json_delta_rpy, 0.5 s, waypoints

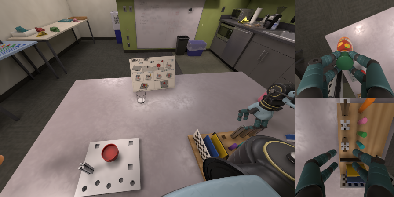R 176 -649 932, 0 1 -100, -94 34 0, 36, tips 19 -27 131, 19 26 131, -19 26 131, -19 -26 131. L 491 470 1146, 0 0 -100, 74 -67 0, 16, tips 19 16 130, 19 -16 130, -19 -13 130, -19 12 130. Base. Camera 126 -35 1424, 64 -31 -70, -43 -90 0

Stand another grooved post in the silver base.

{"right": {"position": {"x": -0.9, "y": -1.9, "z": -11.6}, "rotation": {"roll": -0.6, "pitch": -0.3, "yaw": -0.4}, "thumb": {"thumb_x": 0.0, "thumb_y": 0.2, "thumb_z": 0.0}, "index": {"index_x": 0.0, "index_y": 0.6, "index_z": 0.0}, "middle": {"middle_x": 0.0, "middle_y": -0.3, "middle_z": 0.1}, "ring": {"ring_x": 0.0, "ring_y": 0.2, "ring_z": 0.1}}, "left": {"position": {"x": -0.5, "y": -0.2, "z": 2.0}, "grip": 0.00, "thumb": {"thumb_x": -1.2, "thumb_y": -24.9, "thumb_z": -12.9}, "index": {"index_x": 5.0, "index_y": 36.0, "index_z": -24.0}, "middle": {"middle_x": 6.0, "middle_y": 28.0, "middle_z": -17.0}, "ring": {"ring_x": 6.0, "ring_y": -29.0, "ring_z": -17.0}}, "base": {"forward": 0.1, "left": 0.1, "turn_left": 0.0}}
